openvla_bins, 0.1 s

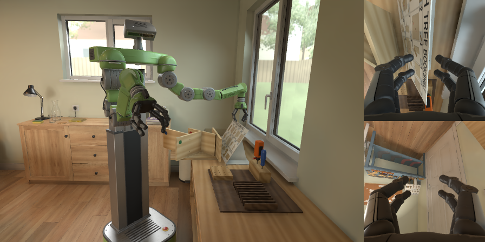R -94 23 709, 42 76 -49, 83 -10 55, 62, tips 19 -39 146, 18 39 147, -18 39 147, -18 -39 147. L 469 -10 1708, -2 98 20, 100 2 0, 44, tips 18 30 146, 18 -30 146, -18 -30 146, -18 30 146. Base. Camera 1362, 1 -98 -20

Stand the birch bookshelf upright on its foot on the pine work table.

128 128 128 128 128 128 126 128 128 128 128 128 128 128 128 128 128 128 128 127 130 119 126 130 127 74 128 127 128 128 130 128 128 130 128 128 126 128 128 128 128
